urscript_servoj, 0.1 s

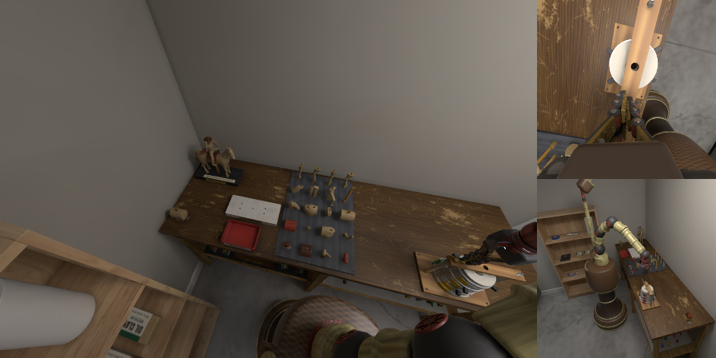R joints 48 15 31 85 0 49 24, 428 -444 1038, 0 0 -100, -96 -29 0, 0. Torso joints 282. Base. Head 16 52. Camera 50 205 1767, 59 17 -79, 27 -96 0
servoj([0.8447, 0.2675, 0.5328, 1.4757, 0.0071, 0.8628, 0.4255])
rq_move(255)
set_torso([0.282])
set_base([0.000, 0.000, 0.0000])
set_head([0.2718, 0.9093])

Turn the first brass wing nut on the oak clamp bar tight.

servoj([0.8494, 0.1958, 0.5595, 1.5559, -0.0010, 0.8253, 0.4252])
set_base([0.000, 0.000, -0.0002])
